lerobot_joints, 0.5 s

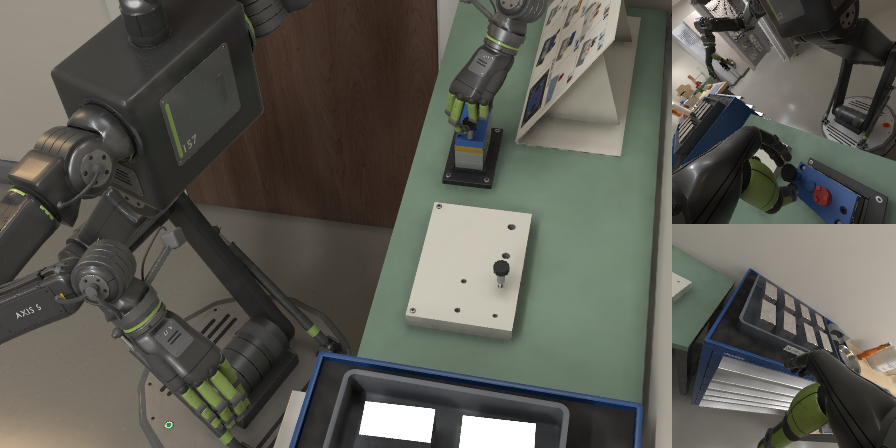R joints 13 82 10 125 76 -82 34, 401 -374 204, 0 0 -100, 100 0 0, 96, tips 15 -12 123, 21 106 124, 4 106 125, -13 107 122, -28 104 102. L joints 111 68 -115 92 134 -80 -86, 410 318 135, 0 0 -100, 23 97 0, 30, tips 15 -24 124, 23 -69 126, 6 -69 125, -10 -40 63, -22 -40 58. Torso joints 419. Base. Camera 1031 -796 1302, -44 51 -74, 82 57 -10
{"right_j1.pos": 12.9, "right_j2.pos": 82.4, "right_j3.pos": 9.7, "right_j4.pos": 125.0, "right_j5.pos": 75.9, "right_j6.pos": -82.2, "right_j7.pos": 33.8, "right_grip.pos": 100, "right_thumb_x.pos": 15.0, "right_thumb_y.pos": -12.0, "right_thumb_z.pos": 123.1, "right_index_x.pos": 21.1, "right_index_y.pos": 105.6, "right_index_z.pos": 124.2, "right_middle_x.pos": 4.0, "right_middle_y.pos": 106.3, "right_middle_z.pos": 125.3, "right_ring_x.pos": -12.5, "right_ring_y.pos": 106.7, "right_ring_z.pos": 121.6, "right_little_x.pos": -28.1, "right_little_y.pos": 104.4, "right_little_z.pos": 102.2, "left_j1.pos": 110.7, "left_j2.pos": 68.1, "left_j3.pos": -114.7, "left_j4.pos": 92.1, "left_j5.pos": 134.3, "left_j6.pos": -80.4, "left_j7.pos": -86.5, "left_grip.pos": 31, "left_thumb_x.pos": 15.1, "left_thumb_y.pos": -24.1, "left_thumb_z.pos": 124.2, "left_index_x.pos": 23.5, "left_index_y.pos": -69.3, "left_index_z.pos": 125.7, "left_middle_x.pos": 6.1, "left_middle_y.pos": -69.2, "left_middle_z.pos": 125.2, "left_ring_x.pos": -9.5, "left_ring_y.pos": -39.8, "left_ring_z.pos": 63.3, "left_little_x.pos": -22.0, "left_little_y.pos": -39.6, "left_little_z.pos": 58.3, "t1.pos": 418.6, "forward.pos": 0.0, "left.pos": 0.0, "turn_left.pos": 0.0}

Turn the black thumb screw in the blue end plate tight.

{"right_j1.pos": 13.3, "right_j2.pos": 82.7, "right_j3.pos": 9.2, "right_j4.pos": 124.9, "right_j5.pos": 76.1, "right_j6.pos": -81.9, "right_j7.pos": 33.8, "right_grip.pos": 100, "right_thumb_x.pos": 14.9, "right_thumb_y.pos": -12.0, "right_thumb_z.pos": 123.1, "right_index_x.pos": 21.1, "right_index_y.pos": 105.6, "right_index_z.pos": 124.3, "right_middle_x.pos": 3.9, "right_middle_y.pos": 106.3, "right_middle_z.pos": 125.3, "right_ring_x.pos": -12.6, "right_ring_y.pos": 106.7, "right_ring_z.pos": 121.6, "right_little_x.pos": -28.2, "right_little_y.pos": 104.3, "right_little_z.pos": 102.2, "left_j1.pos": 120.5, "left_j2.pos": 85.3, "left_j3.pos": -119.2, "left_j4.pos": 116.3, "left_j5.pos": 103.9, "left_j6.pos": -54.5, "left_j7.pos": -19.3, "left_grip.pos": 31, "left_thumb_x.pos": 15.2, "left_thumb_y.pos": -24.5, "left_thumb_z.pos": 124.4, "left_index_x.pos": 23.5, "left_index_y.pos": -69.2, "left_index_z.pos": 125.7, "left_middle_x.pos": 6.0, "left_middle_y.pos": -69.1, "left_middle_z.pos": 125.3, "left_ring_x.pos": -9.5, "left_ring_y.pos": -39.6, "left_ring_z.pos": 66.0, "left_little_x.pos": -21.6, "left_little_y.pos": -39.2, "left_little_z.pos": 59.2, "t1.pos": 418.0, "forward.pos": 0.0, "left.pos": 0.0, "turn_left.pos": 0.0}
